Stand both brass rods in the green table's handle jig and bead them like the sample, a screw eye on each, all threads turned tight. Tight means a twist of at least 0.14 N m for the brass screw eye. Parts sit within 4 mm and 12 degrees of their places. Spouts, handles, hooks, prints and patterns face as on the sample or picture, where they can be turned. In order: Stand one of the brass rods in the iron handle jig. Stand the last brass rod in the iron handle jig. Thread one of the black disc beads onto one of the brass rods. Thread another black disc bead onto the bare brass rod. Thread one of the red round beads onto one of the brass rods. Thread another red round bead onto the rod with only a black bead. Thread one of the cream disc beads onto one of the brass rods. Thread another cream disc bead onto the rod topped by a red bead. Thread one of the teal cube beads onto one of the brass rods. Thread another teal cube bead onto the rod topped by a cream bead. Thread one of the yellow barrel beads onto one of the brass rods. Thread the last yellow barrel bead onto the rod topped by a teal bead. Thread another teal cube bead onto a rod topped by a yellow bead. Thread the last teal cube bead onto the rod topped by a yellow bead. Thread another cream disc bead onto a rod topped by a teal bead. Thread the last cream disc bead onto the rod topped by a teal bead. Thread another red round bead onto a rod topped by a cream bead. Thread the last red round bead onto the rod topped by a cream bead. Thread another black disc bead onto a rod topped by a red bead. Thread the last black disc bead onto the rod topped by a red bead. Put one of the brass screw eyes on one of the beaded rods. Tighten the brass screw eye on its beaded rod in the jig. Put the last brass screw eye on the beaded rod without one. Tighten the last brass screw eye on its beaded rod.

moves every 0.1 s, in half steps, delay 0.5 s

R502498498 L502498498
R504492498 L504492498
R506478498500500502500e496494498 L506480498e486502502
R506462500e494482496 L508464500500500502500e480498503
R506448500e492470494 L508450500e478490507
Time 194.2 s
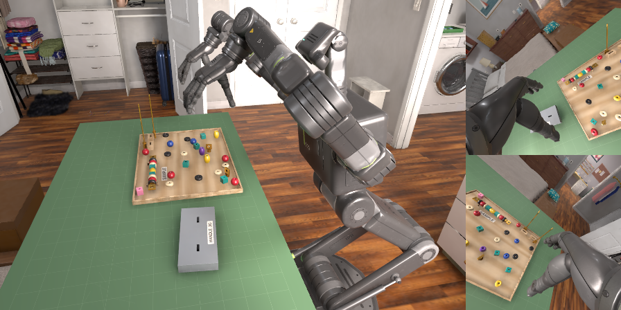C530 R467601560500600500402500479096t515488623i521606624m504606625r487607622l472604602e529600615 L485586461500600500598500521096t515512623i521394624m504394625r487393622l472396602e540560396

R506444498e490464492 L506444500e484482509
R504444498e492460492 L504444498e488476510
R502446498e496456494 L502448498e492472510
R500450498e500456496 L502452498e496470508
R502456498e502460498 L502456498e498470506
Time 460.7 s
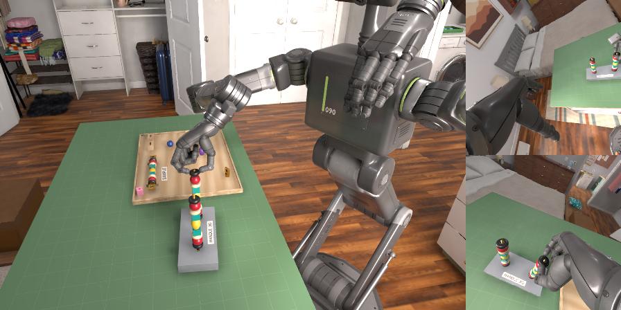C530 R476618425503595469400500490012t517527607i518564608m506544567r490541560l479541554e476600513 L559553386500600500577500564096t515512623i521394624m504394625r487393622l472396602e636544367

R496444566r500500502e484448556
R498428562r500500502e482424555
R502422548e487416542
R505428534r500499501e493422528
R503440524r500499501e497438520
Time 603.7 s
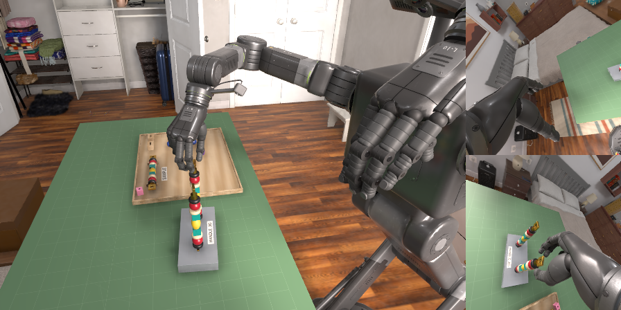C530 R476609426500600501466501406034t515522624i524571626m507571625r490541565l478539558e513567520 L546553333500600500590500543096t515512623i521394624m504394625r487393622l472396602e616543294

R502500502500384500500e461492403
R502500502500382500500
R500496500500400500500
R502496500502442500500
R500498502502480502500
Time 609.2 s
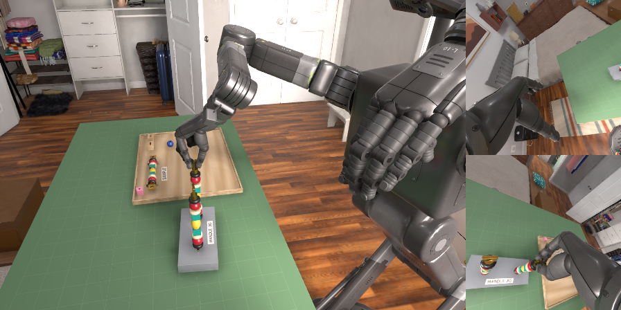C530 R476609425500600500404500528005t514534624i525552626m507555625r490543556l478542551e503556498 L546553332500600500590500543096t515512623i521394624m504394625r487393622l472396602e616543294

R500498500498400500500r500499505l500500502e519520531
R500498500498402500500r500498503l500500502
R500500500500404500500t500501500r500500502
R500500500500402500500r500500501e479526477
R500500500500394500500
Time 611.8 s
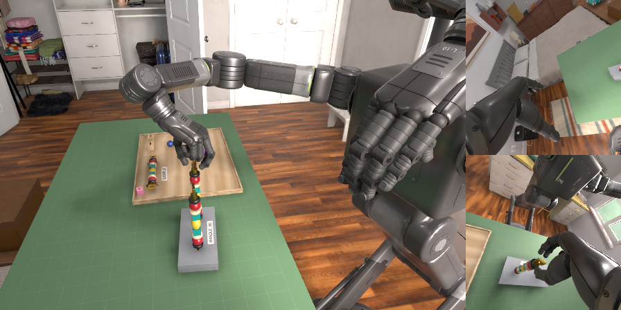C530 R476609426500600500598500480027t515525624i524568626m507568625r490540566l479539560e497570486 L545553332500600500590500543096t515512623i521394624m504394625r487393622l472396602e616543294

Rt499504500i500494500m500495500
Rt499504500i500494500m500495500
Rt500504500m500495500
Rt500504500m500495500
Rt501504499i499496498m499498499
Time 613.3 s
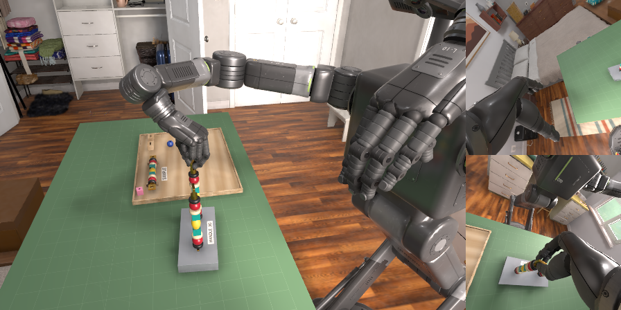C530 R476609426500600500598500478000t514536624i524551626m506552624r490540562l479539555e497570487 L545553332500600500590500543096t515512623i521394624m504394625r487393622l472396602e616543294

R500500502500614500500
R500500500500612500500r499501499l500501499e546492577
R500500500498608502500
R500500500498604502500
R500500500498602500500r500501499l500501499
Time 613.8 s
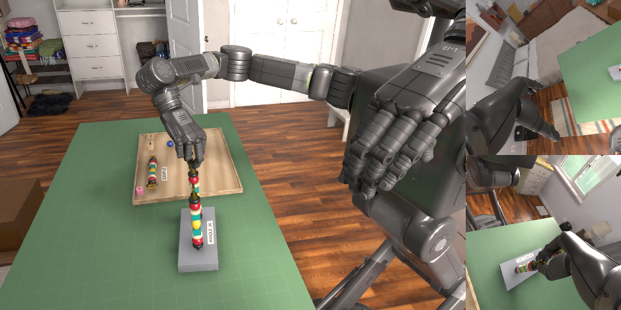C530 R476610426500600501563501422000t514536624i524550625m506552625r491540558l479540552e502569501 L546553333500600500590500543096t515512623i521394624m504394625r487393622l472396602e616543294

R500500498500600500500
R500500498500598500500e504476500
R500500498500598500500
R498500500500602500500
R498500500500608500500
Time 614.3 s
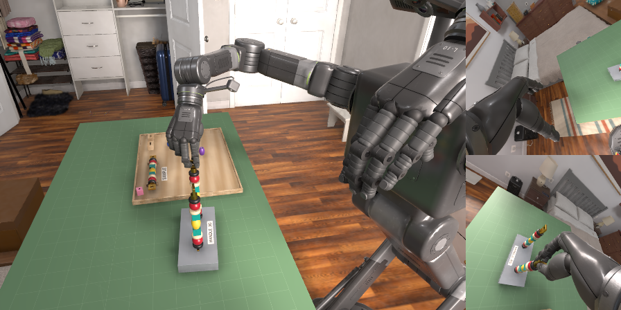C530 R476609426500600500478500402000t514536624i524550626m506552625r490541557l478541551e512568518 L546553333500600500590500543096t515512623i521394624m504394625r487393622l472396602e616543294

R498500500500614500500e460464425
R498500500500614500500
R498500500500608500500
R500500500502598500500e469472411
R502500500502570500500
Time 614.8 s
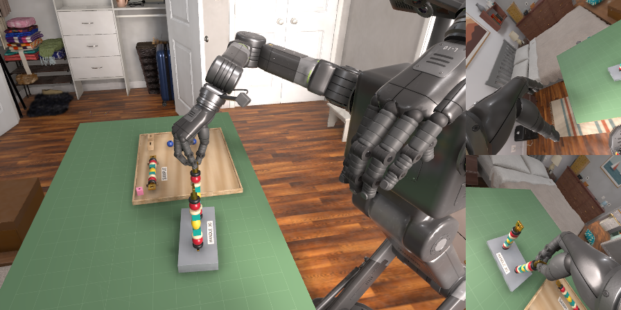C530 R476610426500600500414500450000t514536624i524550626m506552625r490542556l478542551e512563518 L546553333500600500590500543096t515512623i521394624m504394625r487393622l472396602e616543294

R502498500502536500500
R500498502
hold
hold
hold
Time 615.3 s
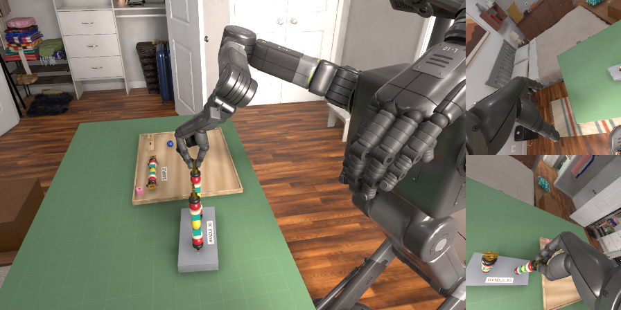C530 R476610426500600499406500533000t514536624i524550626m506552625r490542556l478542551e503556499 L546553332500600500590500543096t515512623i521394624m504394625r487393622l472396602e616543294

Rt504521492m500491496r500501499
Rt502510497i498495498m500496498r500501500
R500498500500496500500t500499500i500501500m499500500r500499500
R500498502500490500500m499501500r500499500
R502498502500478500500t500499500i500501500m500502500
R502498502500454500500t500499500i500502500m500502500
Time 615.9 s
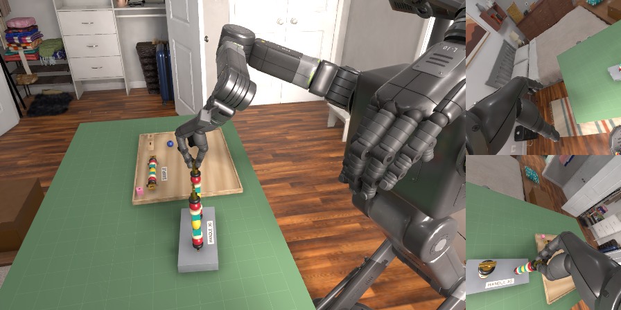C530 R476610426500600500409500541000t514536624i524550626m506552625r490542556l478542551e502555494 L546553333500600500590500543096t515512623i521394624m504394625r487393622l472396602e616543294

R500498502500428500500t500497500i500503500m500503500
R500500502500408500500t501491500i500514500m500510500r500499504l500499501e531524583
R502500502498398498500t501486500i500522500m500515500l501498505
R502498502498394500500t501490500i500515499m501513500r500499507l500498504
R502498502498392500500t501497500l501499505
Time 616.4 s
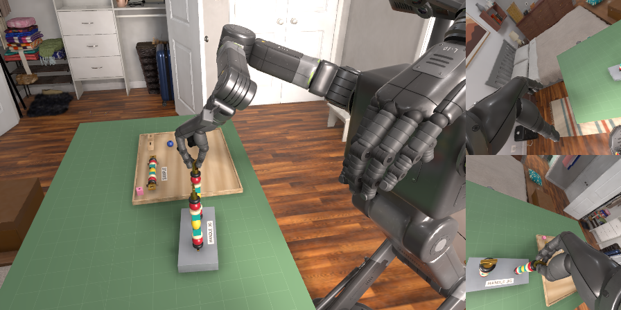C530 R476610426500600500406500535004t514534624i524552626m506554625r490542556l478542551e502555496 L546553332500600500590500543096t515512623i521394624m504394625r487393622l472396602e616543294

R500498500498394500500r500500504l500499504e530526551
R500500500500398500500l501499504
R498498500498400500500t500501500r500500502l500500502
R500500500498402500500l500500501
R500498500498400500500
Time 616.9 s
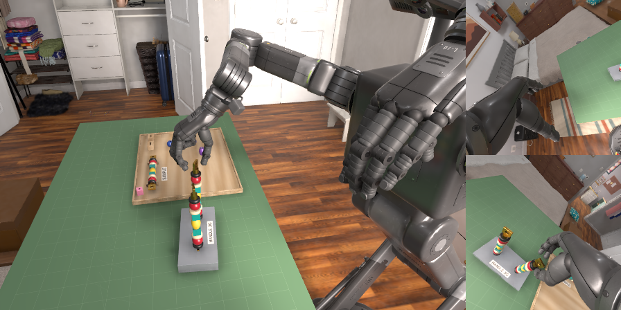C530 R476610426501600500407501464034t515521624i524571626m506569625r490540561l478540554e509561513 L546553333500600500590500543096t515512623i521394624m504394625r487393622l472396602e616543294

R500500500500394500500
R500498500500392500500e462508445
R502500498500390500500
R502498498500390500500
R502500500500390500500e455500415
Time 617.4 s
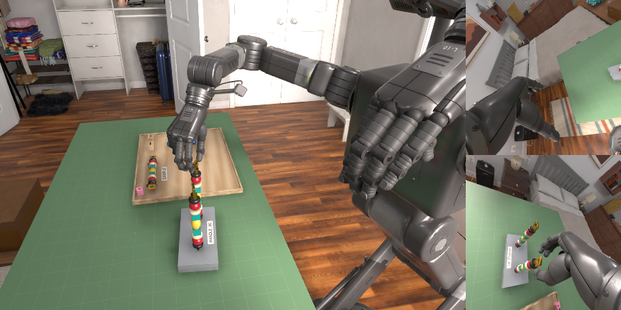C530 R476610426500600500465500406034t515522624i524572625m507571625r490540566l479539559e513567520 L546553333500600500590500543096t515512623i521394624m504394625r487393622l472396602e616543294

R500498500500388500500
R502498500500384500500
R502498500500408500500e477496419
R502498502500450500500
R500498504502486502500
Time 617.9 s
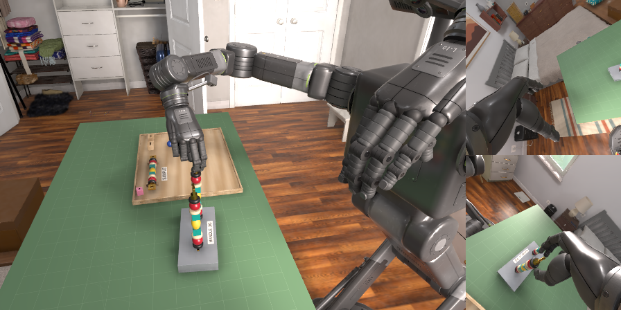C530 R476610426500600501550500413034t515522624i524572625m507571625r490540566l478539559e504569507 L546553333500600500590500543096t515512623i521394624m504394625r487393622l472396602e616543294

hold
hold
R502498502500500500500
Ri500501500
R504498500500496500500t500505500i500496500m500495500
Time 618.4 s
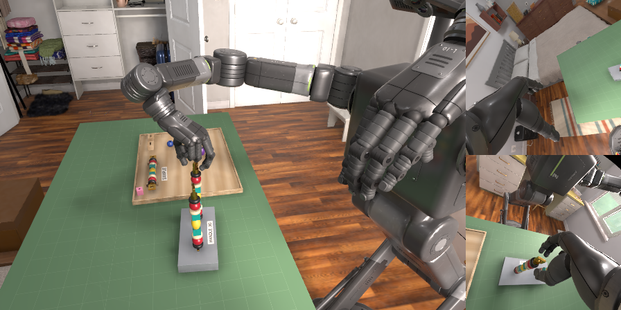C530 R476609425501600499596499473034t515522624i524572625m507571625r490540566l478539559e497569488 L545553332500600500590500543096t515512623i521394624m504394625r487393622l472396602e616543294

R506498500500492500500
R508498500500490500500m500495500
Rt500504500i500496500m500495500
Rm500495500
Rt500504500i500496500m500495500
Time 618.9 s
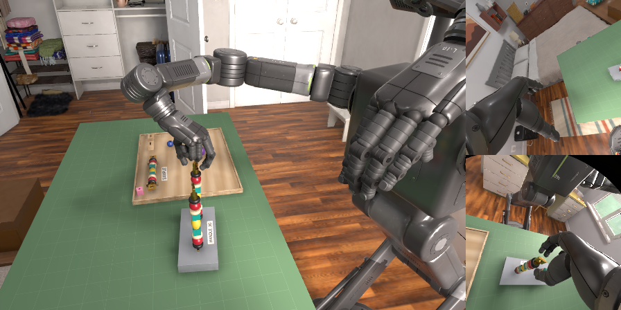C530 R476610426500600500597500474034t515522624i524572625m507571625r490540566l478539559e497569488 L545553332500600500590500543096t515512623i521394624m504394625r487393622l472396602e616543294

Rt500504500i500496500m500495500
Rt500504500i500496500m500495500
R500498500500508500500t500504500i500496500m500495500
R496500500500522500500t500504500i500496500m500495500
R494500502500550500500t500504500i500496500m500495500
